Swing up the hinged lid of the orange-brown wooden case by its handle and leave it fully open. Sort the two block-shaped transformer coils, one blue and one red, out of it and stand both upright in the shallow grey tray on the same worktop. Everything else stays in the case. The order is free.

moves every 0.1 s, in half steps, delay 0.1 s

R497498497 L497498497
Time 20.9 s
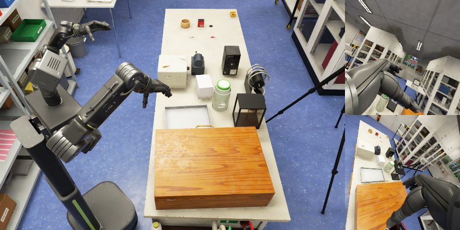C549 R481676425500600500573500568080t513490603i518589604m503590605r489590602l476588586e414671371 L411673536573518434433537436081t513510603i518411604m503411605r489410602l476412586e317729574

hold
Ri501500500r500491501l500498501
Rm501500500r500464495l502480506
Ri502500500m502500500r502447472l505455497
Rr502458456l506449473
Rr502482464l503470461
Rl501491472
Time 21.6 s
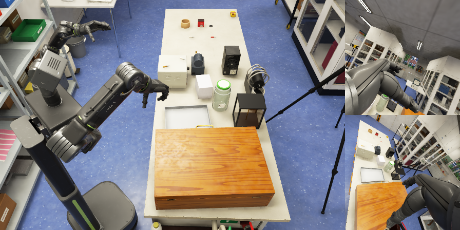C549 R481675425500600500573500568080t513490603i520589604m505590605r491536575l481541581e414671371 L411673536573518434433537436081t513510603i518411604m503411605r489410602l476412586e318729574

Rl500501487
Ri500499500r500501496l501500495
R501514502505494497500t500506501i500491501m500494500e513518483
R511536507510486494500t500511501i500486501m500488500e533544461
R522568517517476490500t500512501i500487500m500488500
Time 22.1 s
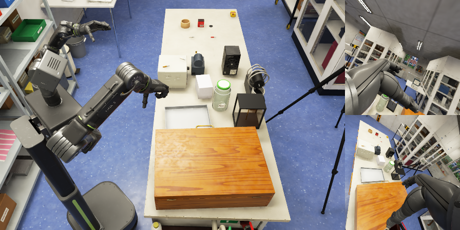C549 R481676425500600500573500568080t513491604i520585605m505588605r492534556l482533550e414671371 L411673536573518434433537436081t513510603i518411604m503411605r489410602l476412586e318729574

R534596526524466488500t500512500i500488500m500488500
R541616538525460486500t500512500i500488500m500488500
R543626549525456486500t500512500i500488500m500488500e576606450
R541628561521456485500t500512500i500490500m500488500e575598467
R541626569519458484500t500510500i500495500m500495500e579590484
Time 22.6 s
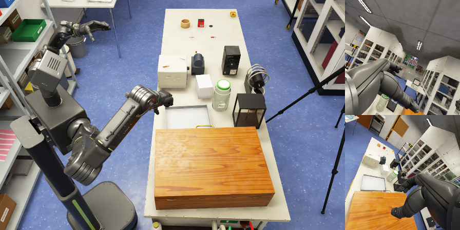C549 R488695432506599516555484582043t513510605i520564605m505568605r492534556l482532550e427689359 L411673536573518434433537436081t513510603i518411604m503411605r489410602l476412586e318729574

R539624575513460483500t500503500i500497500m500495500e580582497 L496500501
R538620579509464482500t500503500m500496500e580574510 L496500501
R540618581505466481500t500503499i500497499m500497499e583568523
R539618585501468482500t501512497i499494499m500494498r500500498l500500498
R542616588497470481500t500502500i500499500m500499500r500500499l500501500
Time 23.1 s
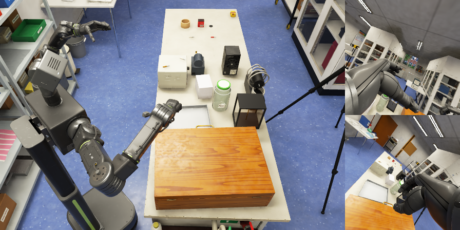C549 R497720448511596527528471592025t513520604i520557605m505558605r492534556l482532550e443706359 L411673536573518434433537436081t513510603i518411604m503411605r489410602l476412586e317729574

R542614590493474481500t500506499i500498500m500497500r500500499l500501499
R545612591489476480500t499495501i501504501m500502501r500500501l500500501e608660582
R547610592485480479500
R549608594481482478500
R550606599476484475500
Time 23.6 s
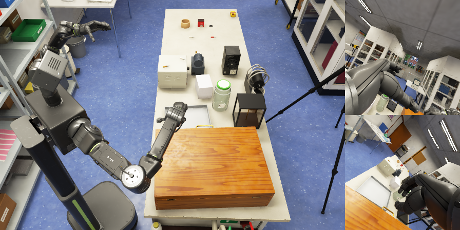C549 R507744466518595525505473596022t512523604i520557605m505557605r492534555l482533550e464731372 L411673536573518434433537436081t513510603i518411604m503411605r489410602l476412586e317729574

R549604601470486473500
R551602601465488470500
R556600598457490467500
R563600596452494464500e532522640
R567596589448496463500e527502636
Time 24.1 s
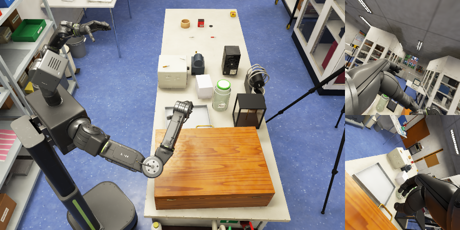C549 R518766487533594509491494599024t512521604i520558606m505558605r492534555l482533550e475751399 L411673536573518434433537436081t513510603i518411604m503411605r489410602l476412586e317729574

R569590579445498460500
R569578565445500460500
R566568553447502460500
R556554536453504466500
R544538522462504473500
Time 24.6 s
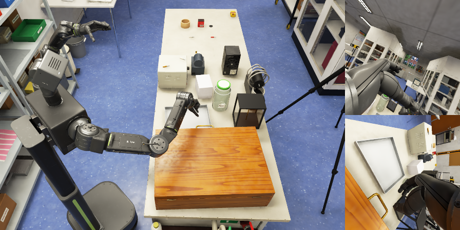C549 R531782502554582480491529595024t512521604i520558606m505558605r492534555l482533550e478751427 L411673537573518434433537436081t513510603i518411604m503411605r489410602l476412586e317729574

R529524508474504480500
R516512500485502488500
hold
hold
hold
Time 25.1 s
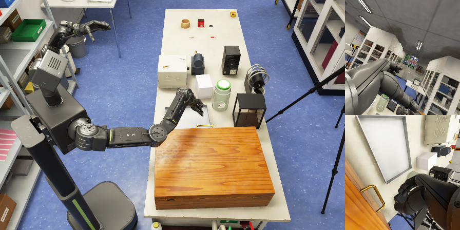C549 R539788506566566463499550587024t512521604i520558606m505558605r492534555l482533550e477750438 L411673537573518434433537436081t513510603i518411604m503411605r489410602l476412586e317729574

hold
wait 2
R497500495
R498500493
hold
R497498495
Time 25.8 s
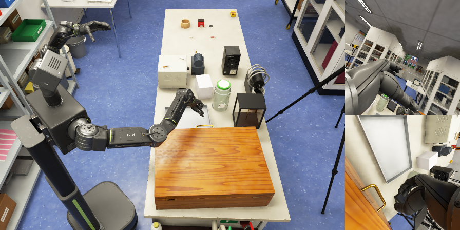C549 R539789506566566463499550587024t512521604i520558606m505558605r492534555l482533550e477751438 L411673537573518434433537436081t513510603i518411604m503411605r489410602l476412586e317729574

hold
hold
R499502496
R498520491
R500540484
R505560474
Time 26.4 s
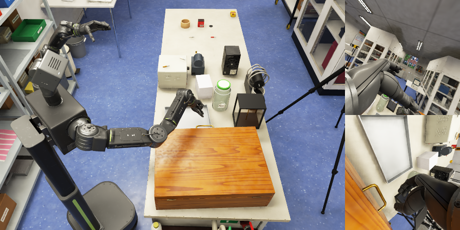C549 R539789505566566463499550587024t512521604i520558606m505558605r492534555l482533550e477751437 L411673537573518434433537436081t513510603i518411604m503411605r489410602l476412586e317729574

R508570469
R511566468
R510556470
R510544472
R509536475
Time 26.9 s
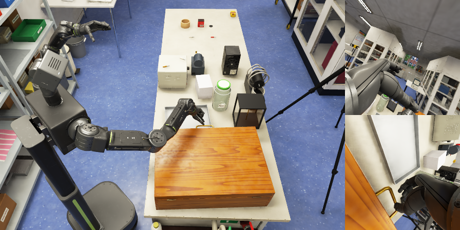C549 R541801501566566463499550586024t512521604i520558606m505558605r492534555l482533550e475756434 L411673536573518434433537436081t513510603i518411604m503411605r489410602l476412586e317729574

R505524483
hold
hold
hold
R499498498
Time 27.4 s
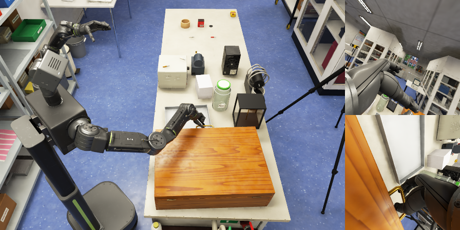C549 R543807497566566463499550587024t512521604i520558606m505558605r492534555l482533550e475758433 L411673537573518434433537436081t513510603i518411604m503411605r489410602l476412586e317729574

hold
hold
hold
R498496499
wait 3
R497498495501500502500t500502500i500496500m500497500
R498496493t500504500i500494500m500495500
Rt500504500i500494499m500495500
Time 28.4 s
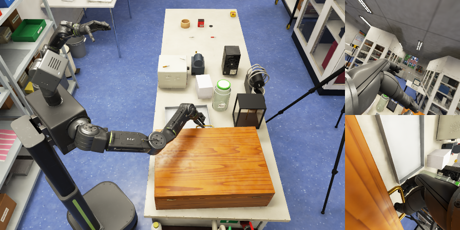C549 R543807497566566463499550587024t512521604i520558606m505558605r492534555l482533550e475758433 L411673537573518434433537436081t513510603i518411604m503411605r489410602l476412586e317729574

R499496496500500500500t500504500i500493499m500495500
R499498498t500503500m500495500
R498498499500502500500t500503500i500496500m500495500
R496498499500500500500t500503500i500496500m500495500
R496494499t500504500i500496500m500495500
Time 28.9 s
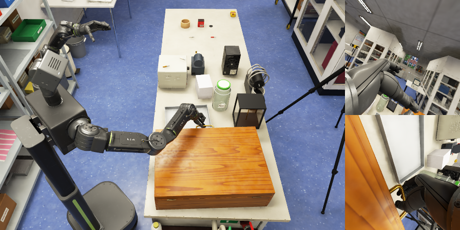C549 R543807497565566463499550587009t512527604i520548605m505549605r492534555l482533550e475758432 L411673536573518434433537436081t513510603i518411604m503411605r489410602l476412586e317729574

R497476495502498499500t500504500i499496500m500495500
R500452494507498498500t500504500i499496500m500500499
R499420487513500499500t500504500
R501390482519500499500t500504500i500499499
R500366469527500501500t500504501e517456438
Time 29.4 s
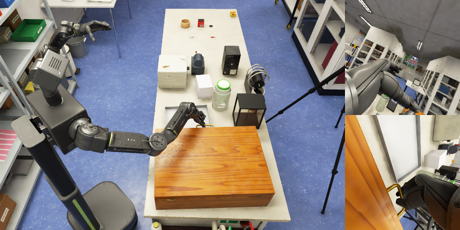C549 R543802497565567465498547588005t513532604i521547607m506552608r492534555l482533550e476756429 L412673537573518434433537436081t513510603i518411604m503411605r489410602l476412586e317729574

R499350458531498502500t500502499i498493498m499493497
R500344446536498504500t502514493i496485495m499486494r500500498l500500499
R502342438538498504500t504525485i494478492m499480490l501500498
R501346428540498505500t505530481i493476489m498477487r500500497
R501350419540498505500t505529482l501500498
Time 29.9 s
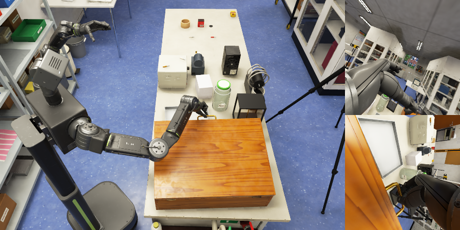C549 R543774491565574481496527596000t513537603i521549607m503551607r492534554l482533549e479748415 L411673537573518434433537436081t513510603i518411604m503411605r489410602l476412586e317729574

R502356409542500505500i493476488m502480489r500500498l500500498
R500360401542500505500m499481490r500500498l500500498
R501366390542500505500t503529482r500500498l500500498
R501372382542498505500
R501380376543498503500i492477489r500500498l500501498
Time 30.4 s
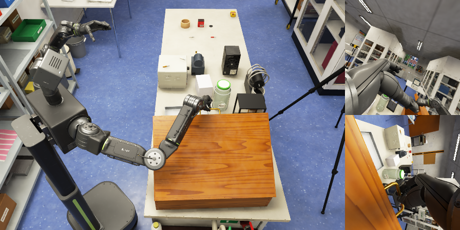C549 R543748478563578502495501600000t514537603i523548607m506550606r492534551l482533546e477740397 L411673537573518434433537436081t513510603i518411604m503411605r489410602l476412586e317729574

R501388369541500503500
R502396364539500502500
R502404357535502501500r500501499l500501499
R503414354533502501500
R502424349529504500500
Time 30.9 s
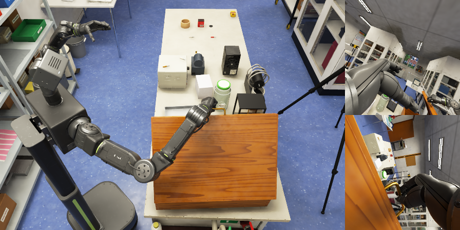C549 R544724455561575525494472596000t513537603i522548607m506550606r492534549l482534544e470733380 L411673537573518434433537436081t513510603i518411604m503411605r489410602l476412586e317729574

R503434345525506499500
R504442343521510498500r500501499e438434433
R505450340518512497500
R505460338512514493500
R506466336509516490500t504529481i495483492m497481490r499501499
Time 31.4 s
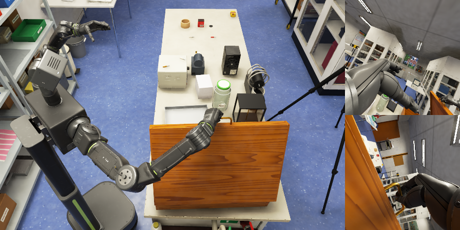C549 R545707424564567537497454589000t513538603i521543605m507549606r492535548l482535543e458721366 L411673537573518434433537436081t513510603i518411604m503411605r489410602l476412586e317729574

R502468341503518488500t505526484i495485493
R499478346497520487500i495485492
R498486350492522483500t505525484
R497494358486522482500t505526483m499486492 L495500503
R498500371484522481500i496487494
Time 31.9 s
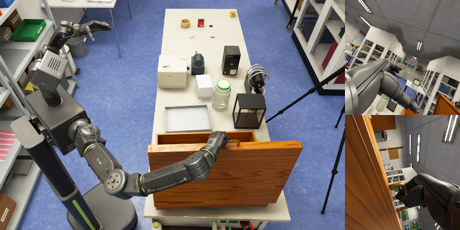C549 R547702394572562532503451587000t512541602i519539604m505543604r491536547l482535543e450717360 L411673536573518434433537436081t513510603i518411604m503411605r489410602l476412586e317729574

R497500391484518483500i495486492
R497500412486516484500
R496500431485514486500m499485491
R495498443487512486500
R494496461490508491500
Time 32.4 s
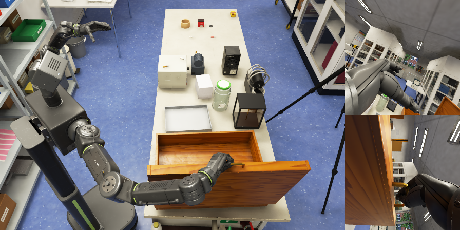C549 R548704369583554517508459591000t512541601i519537604m505544605r491536547l482535543e446717358 L412673536573518434433537436081t513510603i518411604m503411605r489410602l476412586e317729574

hold
R494490490
hold
hold
hold
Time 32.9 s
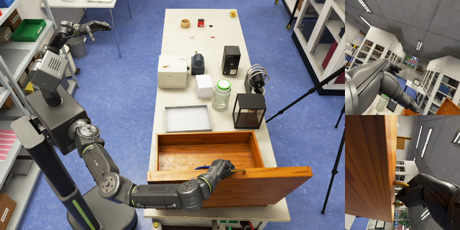C549 R548705364585552512509463592000t512541602i519538604m506544605r491536547l482535543e446717357 L412673536573518434433537436081t513510603i518411604m503411605r489410602l476412586e317729574

R494488500501502498500t504522486i496489494m498487491r500500501
R492486500t502506496i500501499m499498496r501498502l501499503
R492482498t501486502i502514502m500510500r500499504l500499503
R490480497t500479503i501517501m500513500r500499507l500499504
R488482499t499479503i500514501m500512501
R488484499t499487501i499509500m499507501
